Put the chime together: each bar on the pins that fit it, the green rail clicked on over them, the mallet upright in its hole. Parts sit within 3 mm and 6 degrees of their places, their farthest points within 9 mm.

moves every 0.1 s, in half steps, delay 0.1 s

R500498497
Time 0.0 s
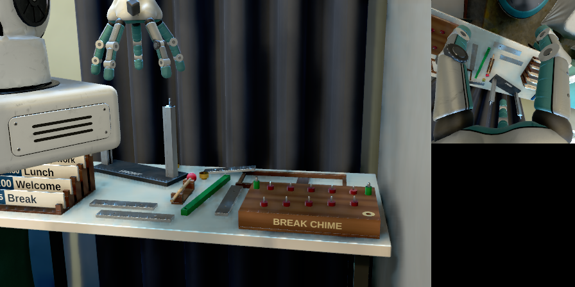C515 R464531513500600500431500573158t500410647i585472647m553573647r447573647l415472647e441413431

Ri502499499l498499499
Ri510497495l490497495
Ri519494490l481494490
Ri518494489l482494489
Ri517495487l483495487
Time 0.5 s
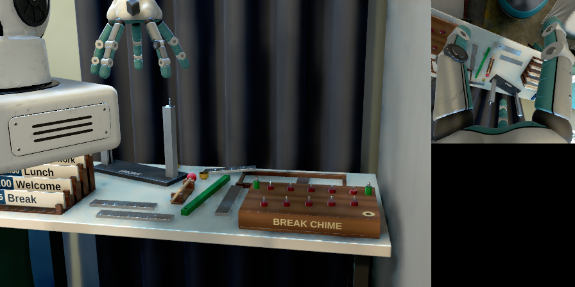C515 R464531513500600500431500573158t500410647i603466638m553573647r447573647l397466638e441413431

hold
Ri509497492l491497492
hold
Ri504499496l496499496
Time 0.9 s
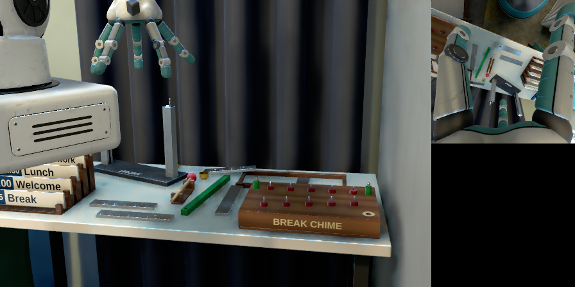C515 R464531513500600500431500573158t500410647i610464632m553573647r447573647l390464632e441413431

B504502500
Ri500500499l500500499 B513507500
B526515500
B536521500
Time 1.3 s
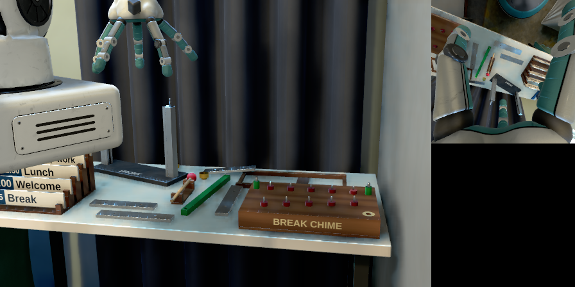C515 R464531516500600500431500573158t500410647i612464630m553573647r447573647l388464630e442413433

Ri500499500l499500500 B542523500
Ri500500501l500500501 B542523500
Rl500500501 B536520500
Ri500500501 B526515500
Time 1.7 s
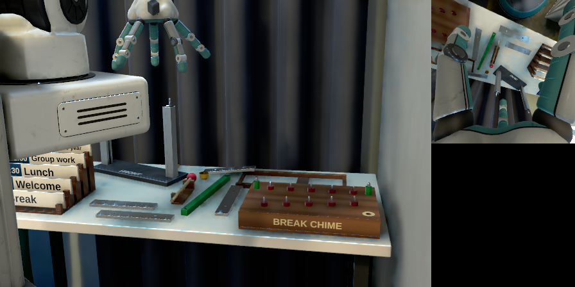C515 R471531537500600500431500573158t500410647i613463629m553573647r447573647l387463629e448413452

B514508500
Rl499499499
Ri501500499
hold
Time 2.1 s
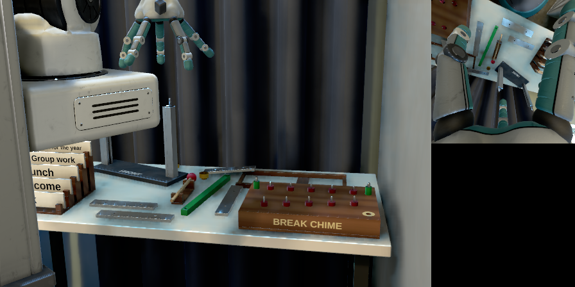C515 R472531542500600500431500573158t500410647i611464631m553573647r447573647l388464630e450413459

Ri502499498
hold
hold
Ri501500499
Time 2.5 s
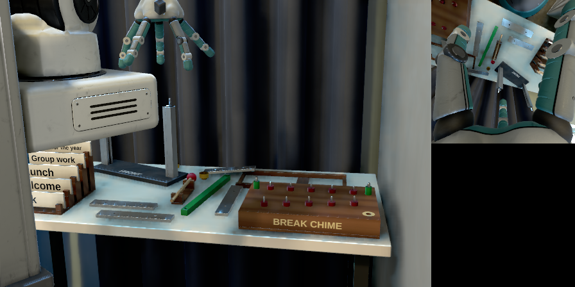C515 R472531542500600500431500573158t500410647i612463630m553573647r447573647l387463629e450413460

R501498496
hold
hold
R495508494500506500500t500504500m498497500r502497500
R486526485500514500500t500507500m496494500r504494500
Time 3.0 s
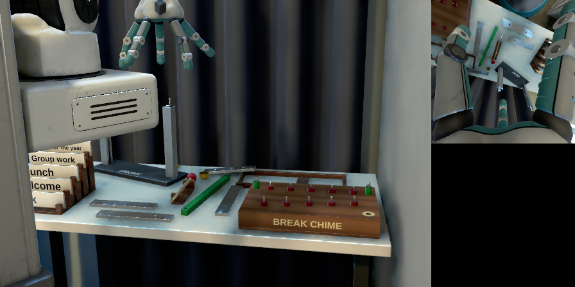C515 R472531542500600500432500573158t500410647i611464631m553573647r447573647l387463629e450413460

R478546476500528500500t500510500m494492500r506492500
R470562467502546501500t500510500m494492500r506492500
R465572464503560500500t500508500m494492500r506492500
R464576461503566500500t500506500m494492500r506492500
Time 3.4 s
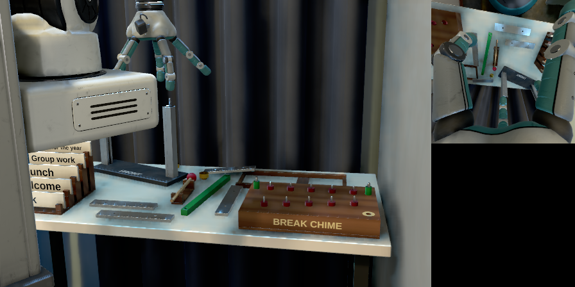C515 R467543537500600500453500588138t500423647i611464631m545563647r455563647l387463629e450413461

R465574464502568501500t500505500m494491500r506491500
R465572464502568501500t500506500m494491500r506491500
R468566466500558500500t500507500m494491500r506491500
R474558471500544500500t500508500m493491500r507491500
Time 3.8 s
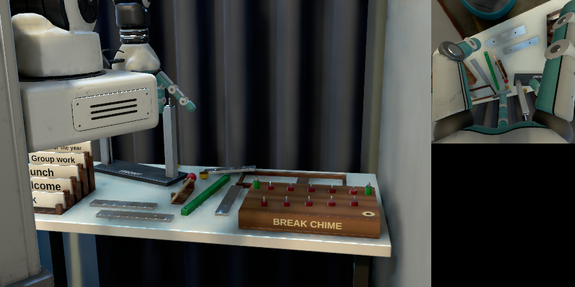C515 R459559530501600501501499600116t500430647i611464631m538552647r462552647l387463629e449415467

R480544477502530501500t500508500m493491500r507491500
R486532482502520501500t500508500m493491500r507491500
R491518488502510501500t500508500m493491500r507491500
Rt500508499m493491496r507491496
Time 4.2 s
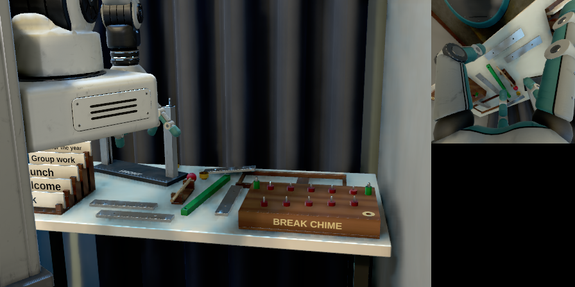C515 R455568526501600501522499598091t500441647i611464631m530541647r470541647l387463629e449417473

R500500497500500500500t500509500m493491492r507491492
R500498497t500509500m494491489r507491489
Rt500510498m494491489r506491489
Rt500511494m497496494r502496494
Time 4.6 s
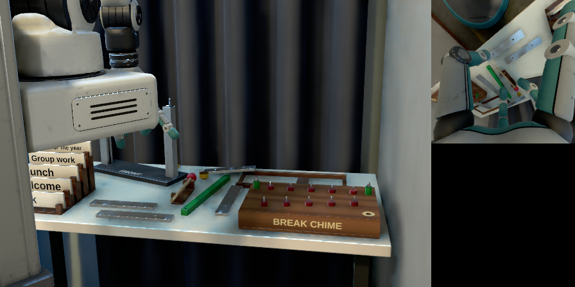C515 R455568525501600501522499598063t500452647i611464631m521529637r479529637l387463629e449417474

Rt500511490m497496497r502497497
Rt500510488m498497499r502497499
R502496497t500508493
Rt500503497
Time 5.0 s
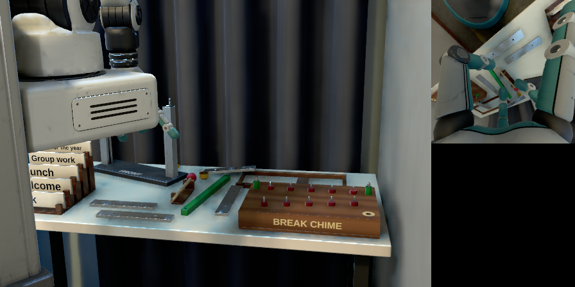C515 R455568525500600501522499598046t500467635i611464631m517524633r482524633l387463629e449417474

R501498496t500502499
Rt500502499
Rt500499501
R501500498t500502499i501500499m498497498r502497498l501501501
R501506498t500501499i502499498m499500500r500500501l500501500e499508502
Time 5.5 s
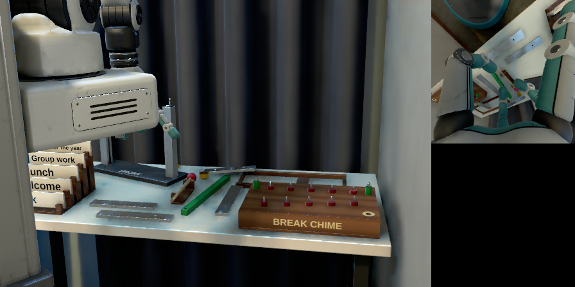C515 R455568525500600501522499598042t500469633i611464631m517523633r483523632l387463629e449417474

R501518498i501499498m499499499r501499499e500520500
R500530497t500501500i502499498m501501501r499501501l499500499e498534499
R500542497i502499498e500542503
R500552497i503499497e502548511
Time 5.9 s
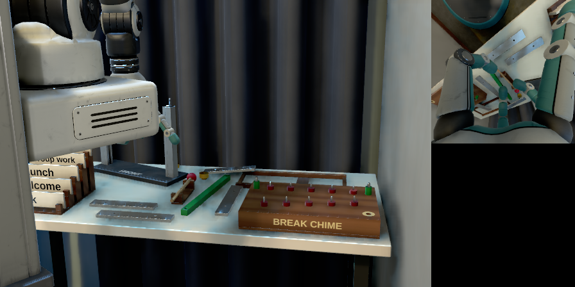C515 R455572525500600501522499598040t500471632i610464631m516522632r484522632l387464629e449421474

R501550498e500546510
R501544498i501500499e500544503
R501538498e500542497
R500538497e500542497
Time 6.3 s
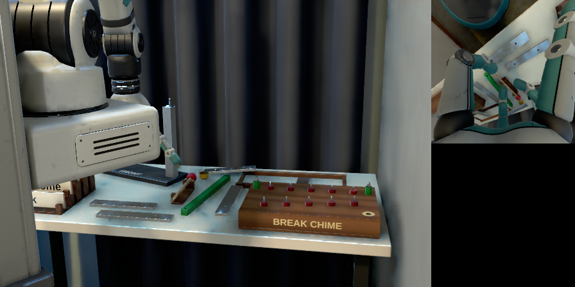C515 R455583525500600501522499598041t500471632i612463630m517523633r483523633l387464629e449431476

R500540497e500542500
R500540497e500542500
R501542498e499542502
R501542498e500542503
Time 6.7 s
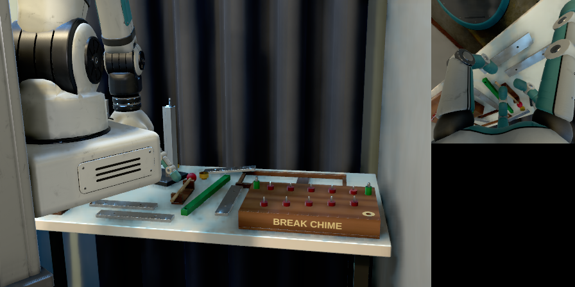C515 R455592525500600501522499598041t500471632i611464631m517523633r483523633l387464629e449440475

R501540498e499542502
R500538497e500540497
R500538497e500540497
R500532497e499538492
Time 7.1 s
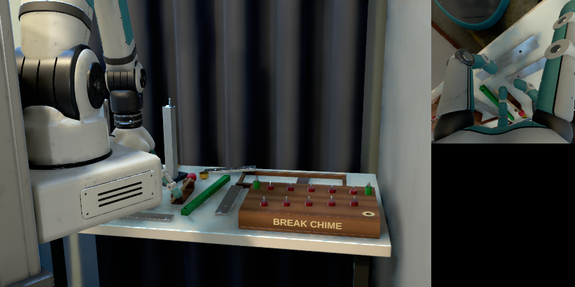C515 R455601525500600501522499598041t500471632i611464631m517523633r483523633l387464629e449449475

R501520498e498530489
R501508498e499514492
hold
hold
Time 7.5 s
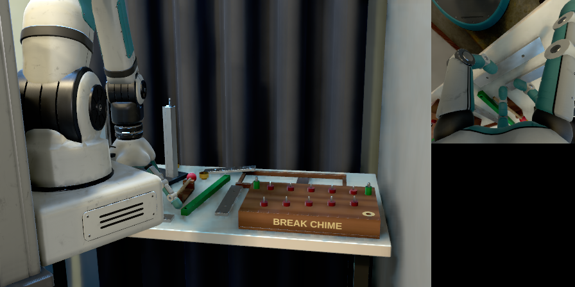C515 R455606525500600501522499598041t500471632i611464631m517523633r483523633l387464629e449455473

R500512500
R500522500
R500530500
R499532502
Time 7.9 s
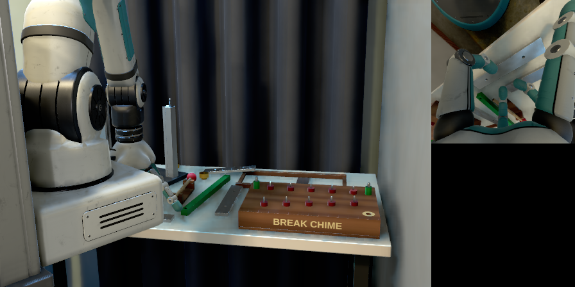C515 R455609525500600501522499598041t500471632i611464631m517523633r483523633l387464629e449457478

R500530500
R500524500
R501518498
R501514498
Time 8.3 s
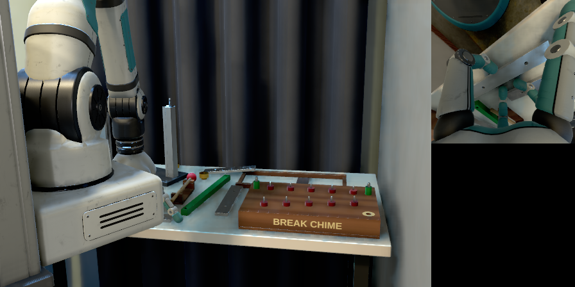C515 R455615526500600501522499598041t500471632i611464631m517523633r483523633l387464629e450460483

R501508498
Rt500500501
Rm500501501r500501501
Rt500500502
hold
Rr500502501
Rm500501501
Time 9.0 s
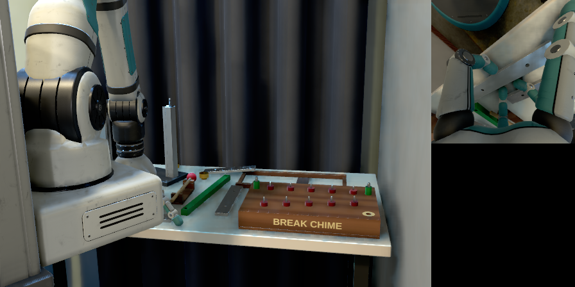C515 R455616526500600501522499598040t500472632i611464631m517523632r483523632l387464629e450461484

Rt500499502
R501506498t500499503m500501502
R501504498r499502502
R501500498t500500502m499500501r500500501
Rt500504500m497497500r503496500
Rt500505500m497496500
Rm497496500r503496500
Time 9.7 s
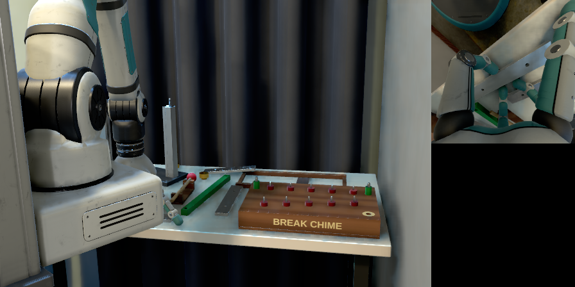C515 R455616526500600501522499598034t500475632i611464631m515521633r485521632l387464629e450461484

Rt500501500m497496500r503496500
Rt500505496i500500499m497495496r503495496l502500502
Rt500512491i497501502m493490492r507490492l506501505
Rt500517487i495502504m491487488r509487488
Rt500516489i494502505m492487490r508487490l506502505
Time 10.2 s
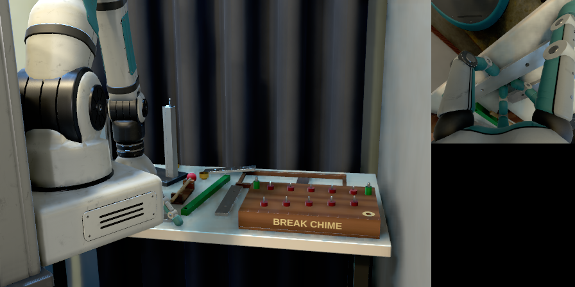C515 R455616526500600501522498598030t500476631i609464632m513519632r487519632l389464631e450461484

Rt500517489i493502506m493486490r507486490l506502505
Rm496486492r504486492
Rt500516489i493502506m498487493r502487493l506502505
Rt500515490m499487494r501487494
R501500498t500513491m501488495r499488495l506502505
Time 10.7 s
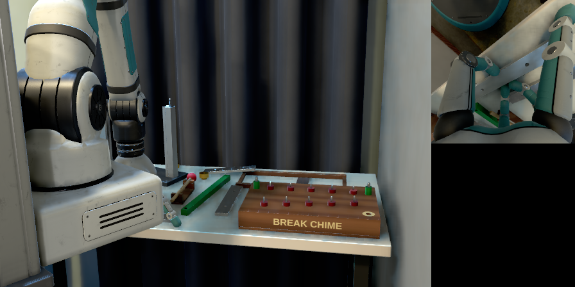C515 R455616526500600501522499598027t500477632i607465634m509519631r491519631l392465633e450460484

R501490498m502489495r498489495
R502476497500502500500t500512492i493502505m503489495r497489495l506502505
R510458497500508500500t500511492m503490495r497490495l506502505
R520448497500514500500t500511492
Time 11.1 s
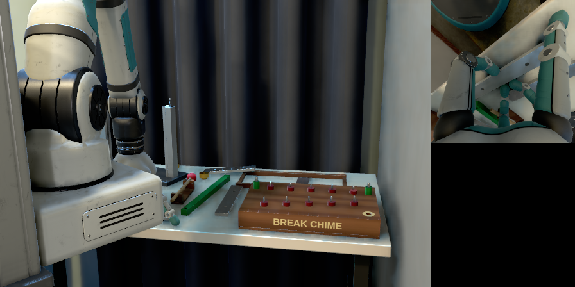C515 R455614526500600501523499597028t500476633i600467640m510518632r490518632l396467637e450459481

R547450498502524501500m502490495r498491495
R575456496502534501500
R595464496500542503500r499490495l501500501
R600472497498548503500
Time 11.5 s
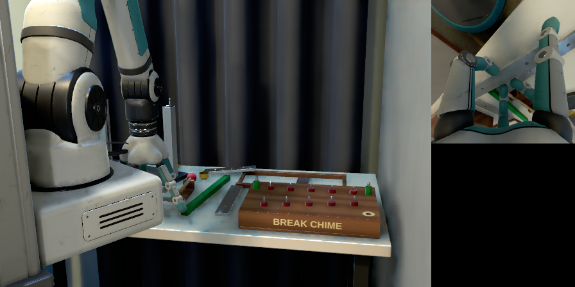C515 R467603525499600502543499590029t500476633i595469643m512518632r488518632l400468640e454455470

R598478496498550503500
R592480497499552502500t500513491m500490495
R589482494499552502500
R586482495498550503500
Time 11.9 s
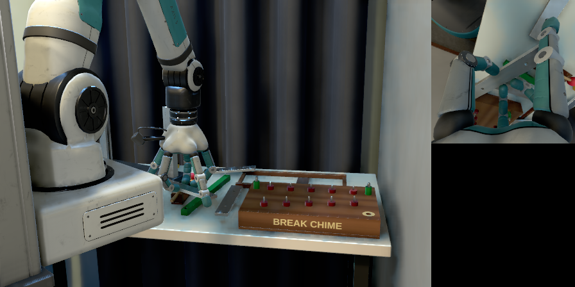C515 R486599525497600502570501572029t500476633i595469643m512518632r487518632l402468641e460455469

R586482495498550503500
R586482495499552502500m501489495
R586484495498552503500r499490495
R588482496498550503500
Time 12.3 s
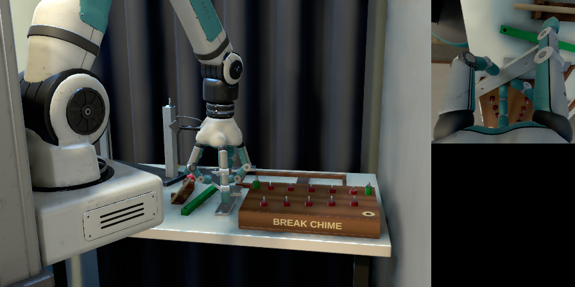C515 R504595524494600502591504540029t500476633i595469643m513518633r487518632l402468641e467457469

R595482496496550502500
R599482494496550502500
R599486494496546502500
R594494495499538502500
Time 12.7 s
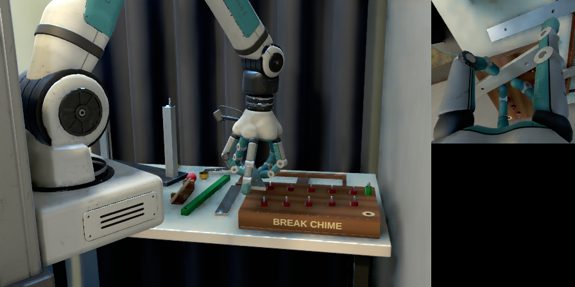C515 R525592524492600502600508503030t500476633i595469643m513518633r487518633l402468641e476460470

R572508497499528502500
R548520496497520500500
R524528498498512499500
R507526498501506498500
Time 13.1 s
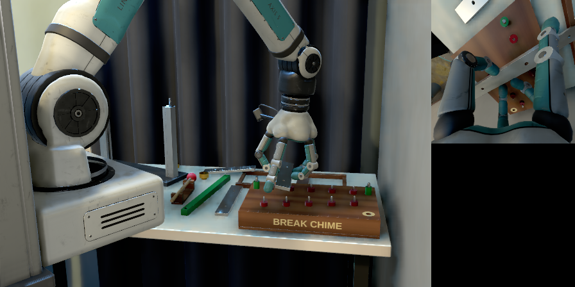C515 R541594523491600502597509479030t500476633i595469643m513518633r487518633l402468641e487467474

R500516497
hold
hold
hold
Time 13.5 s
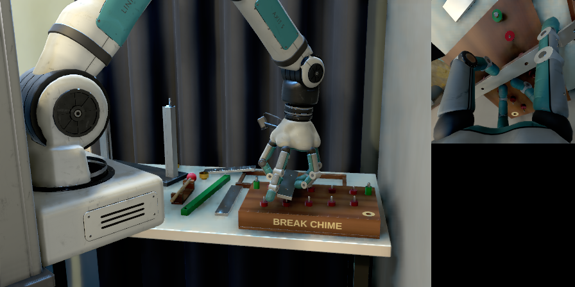C515 R542598523491600502597509478030t500476633i595469643m513518633r487518633l402468641e488468474

hold
Rt500512491m501490494r498490495
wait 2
R500500497499500494500t500513490m500489494r500490495
R500502497499500492500
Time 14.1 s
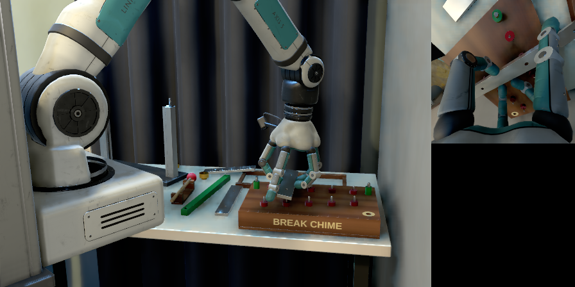C515 R542598523493600502597507478031t500476633i595469643m514518633r486518633l402468641e487467474

R498504499498500489500t500514489m499488493r501489494
R498506499498500489500
R498506499499500492500
R501508498
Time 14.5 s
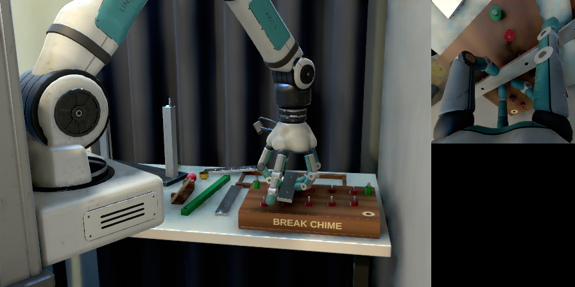C515 R542599523500600501597500477031t500476632i595469643m514518633r486518633l402468641e485467475

R500510497
R500510497
R500510497
R500510497
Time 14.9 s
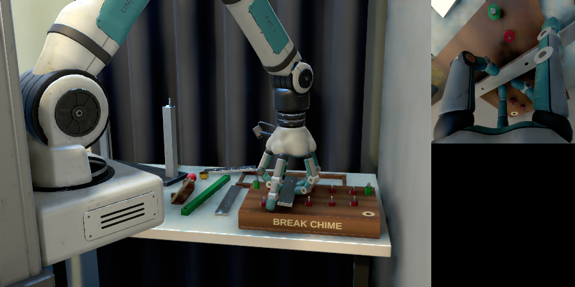C515 R542602523500600501597500477031t500476632i595469643m514518633r486518633l402468641e486467475

hold
R500500497
hold
Rt500514490m498488493r502488494
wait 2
R505500496
R515500494
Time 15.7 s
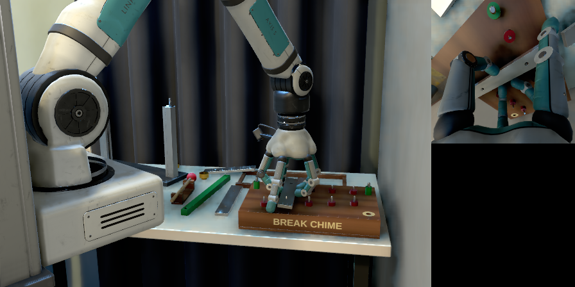C515 R542603523501600501597500477031t500476632i595469643m514518633r486518633l402468641e487468476

R523500492
R526500492
R526500492
R523500492m498490494r502491495
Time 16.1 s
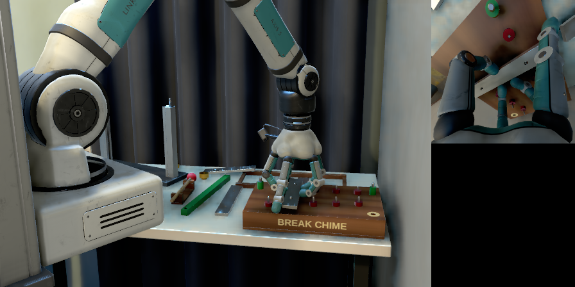C515 R546603522500600500597500477030t500474633i595469643m514516632r486516632l402468641e489470476

hold
hold
R500500497
R496500499
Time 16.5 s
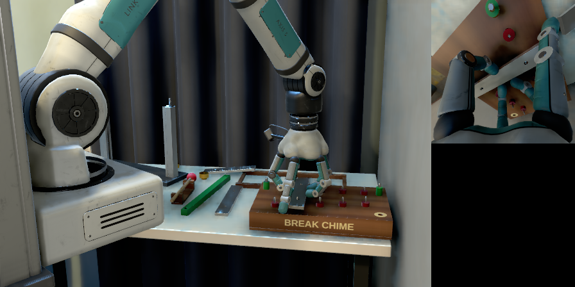C515 R548603522500600501597500477030t500474633i595469643m514517632r486517632l402468641e490470475

hold
hold
hold
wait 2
R500496497
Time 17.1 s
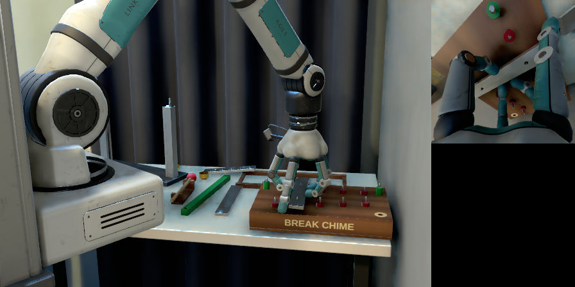C515 R548603522500600501597500477030t500475633i595469643m514517632r486517632l402468641e490470475

hold
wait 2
R500500500t500509494i503499498m499494497r501494497
Rt500502499i501500500m500499499r500499499l499500500
Rt500499500m501500500r500501500
